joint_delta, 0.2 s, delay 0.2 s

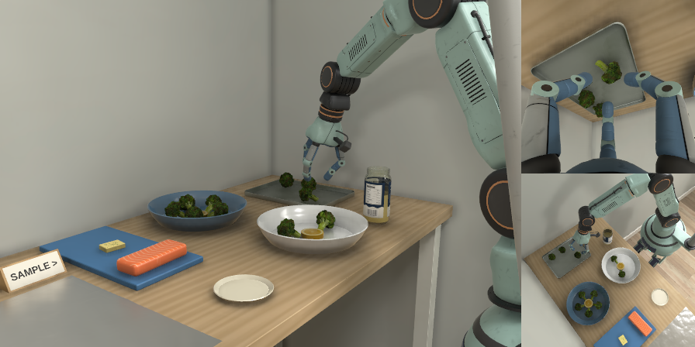R joints 22 13 99 12 41 -65, 500 -185 935, 29 -4 -96, 79 58 21, 49, tips 0 -33 147, 28 17 147, -29 16 147. Torso joints 155. Base. Camera -208 927 1238, 61 -76 -23, -78 -62 -1

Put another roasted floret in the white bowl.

R499510504502483487504t500497500i503501500m497502500
